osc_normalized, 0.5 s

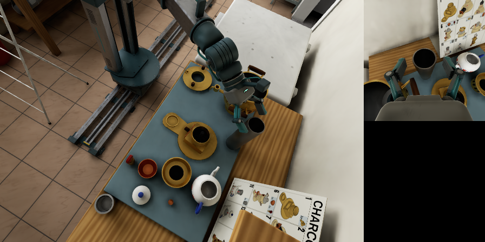R 889 -504 219, 80 -30 -53, -35 -94 0, 84. Camera 746 -832 718, -10 39 -91, 88 47 11

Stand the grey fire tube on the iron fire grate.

[0.071, -0.027, -0.109, 0.000, 0.000, 0.000, -0.75]
